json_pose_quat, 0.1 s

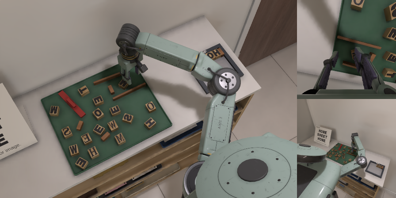R 748 -101 67, -1 0 -100, -10 100 0, 46. Base. Camera 147 267 1226, 36 -27 -89, -61 -79 -1
{"arm": {"position": [0.748, -0.101, 0.067], "rotation": [0.003, 0.049, -0.999, 0.001], "gripper": 0.046}, "base": [0.000, 0.000, 0.000]}

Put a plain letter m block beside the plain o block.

{"arm": {"position": [0.758, -0.069, 0.064], "rotation": [0.000, 0.140, -0.990, -0.001]}}
